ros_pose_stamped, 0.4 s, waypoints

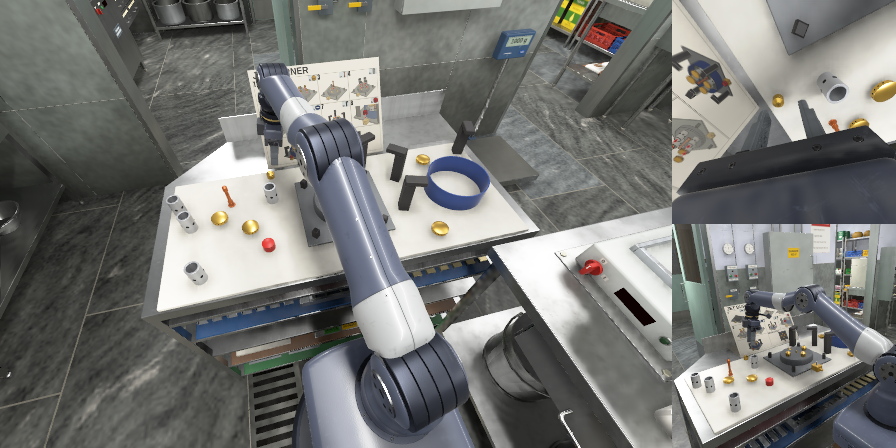R 714 150 113, 2 15 -99, -99 15 0, 42. Base. Head -14 52. Camera 15 136 647, 60 -15 -79, -24 -97 0
pose: {position: {x: 0.7145, y: 0.1501, z: 0.1134}, orientation: {x: -0.650, y: 0.756, z: 0.049, w: 0.058}}
gripper: {position: 0.0422}
base: {forward: 0.0000, left: 0.0000, turn_left: 0.000}
head: {pan: -0.244, tilt: 0.909}

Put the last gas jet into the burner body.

pose: {position: {x: 0.7331, y: 0.1755, z: 0.0618}, orientation: {x: -0.671, y: 0.737, z: 0.054, w: 0.060}}
